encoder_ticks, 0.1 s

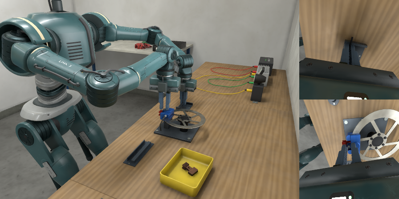R joints 72 8 -75 85 -109 100 163, 452 23 94, 0 0 -100, 100 0 0, 13. L joints 82 48 -100 92 -99 76 -52, 486 262 17, 0 5 -100, 99 -14 0, 3. Torso joints 388. Base. Camera 658 -777 476, -29 87 -39, 95 32 0
2872,2142,1195,3018,810,3191,3898,13,2976,2590,915,3099,923,2918,1462,3,388,0,0,2048

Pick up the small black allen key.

2877,2144,1188,3018,816,3185,3824,13,2980,2592,921,3097,942,2927,1464,0,388,0,0,2048
